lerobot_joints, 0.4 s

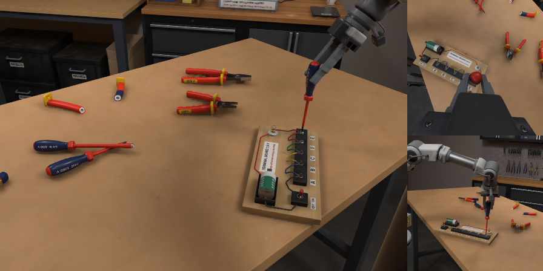R joints 14 43 29 66 14 79 -102, 582 142 196, -14 52 -84, 95 30 2, 27. Torso joints 328. Camera -281 270 556, 83 13 -54, 17 -99 2
{"j1.pos": 14.1, "j2.pos": 43.5, "j3.pos": 28.8, "j4.pos": 65.7, "j5.pos": 13.6, "j6.pos": 79.2, "j7.pos": -102.4, "grip.pos": 34, "t1.pos": 328.3}

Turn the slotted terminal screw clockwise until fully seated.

{"j1.pos": 13.8, "j2.pos": 44.1, "j3.pos": 28.7, "j4.pos": 64.6, "j5.pos": 13.4, "j6.pos": 79.6, "j7.pos": -102.3, "grip.pos": 0, "t1.pos": 328.3}
